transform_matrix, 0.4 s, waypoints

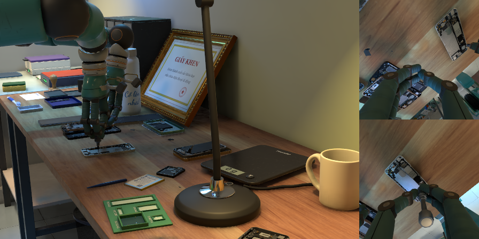R 517 -88 59, 0 0 -100, -70 -71 0, 3, tips 0 -9 145, 12 9 146, -12 13 145. L 580 46 54, -29 -12 -95, -70 -65 29, 0, tips 0 6 145, 12 -4 146, -12 -3 146. Base. Camera 172 -1256 391, 43 87 -25, 90 -45 -2
right matrix: 0.714 -0.701 0.001 0.517 -0.701 -0.714 -0.004 -0.088 0.003 0.002 -1.000 0.059; gripper: 0.003; thumb: 0.000 -0.009 0.145; index: 0.012 0.009 0.146; middle: -0.012 0.013 0.145
left matrix: 0.656 -0.699 -0.286 0.580 -0.747 -0.654 -0.116 0.046 -0.106 0.290 -0.951 0.054; gripper: 0.000; thumb: 0.000 0.006 0.145; index: 0.012 -0.004 0.146; middle: -0.012 -0.003 0.146
base: 0.000 0.000 0.000

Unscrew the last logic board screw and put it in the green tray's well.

right matrix: 0.714 -0.701 0.001 0.517 -0.701 -0.714 -0.004 -0.088 0.003 0.002 -1.000 0.067; gripper: 0.000; thumb: 0.000 0.005 0.138; index: 0.012 0.004 0.144; middle: -0.012 -0.005 0.137
left matrix: 0.658 -0.697 -0.285 0.580 -0.746 -0.654 -0.124 0.046 -0.100 0.294 -0.951 0.054; thumb: 0.000 0.004 0.144; index: 0.012 -0.002 0.145; middle: -0.012 -0.002 0.146
base: 0.001 0.000 0.000
